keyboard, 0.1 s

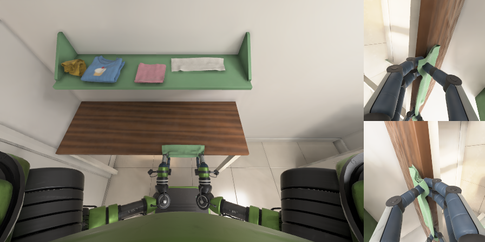R 109 808 248, -5 47 88, -8 88 -47, 0, tips 0 -6 145, 12 6 147, -12 5 148. L -91 808 249, 6 47 88, -7 -88 47, 0, tips 0 4 145, 12 -8 148, -12 -5 148. Base. Camera 1617, 0 85 52, 100 0 0

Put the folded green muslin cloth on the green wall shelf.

R> r2 s1 L> r2 s1
